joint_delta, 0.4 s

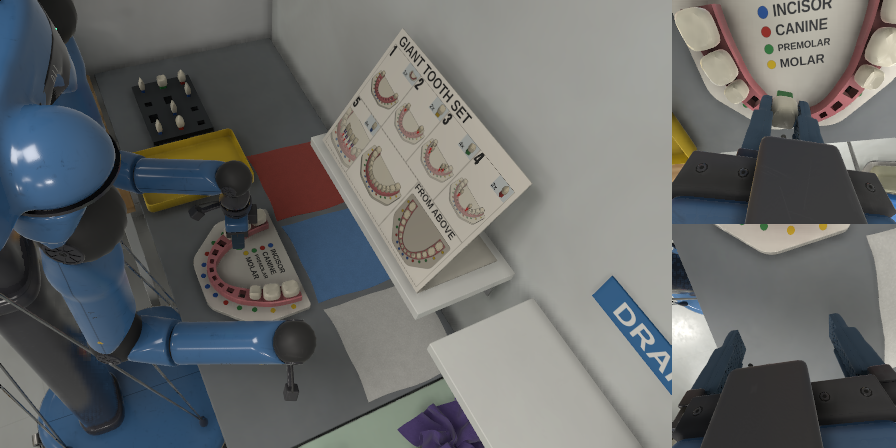R joints 27 -11 117 21 -114 -106, 340 -263 139, 2 36 -93, 100 -5 0, 94. L joints -34 -6 112 0 -106 19, 342 39 122, 0 1 -100, -26 -96 -1, 26. Torso joints 772. Base. Camera 163 -695 1252, 30 50 -81, 92 -38 10

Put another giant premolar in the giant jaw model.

L370562428503510489474 B500500500
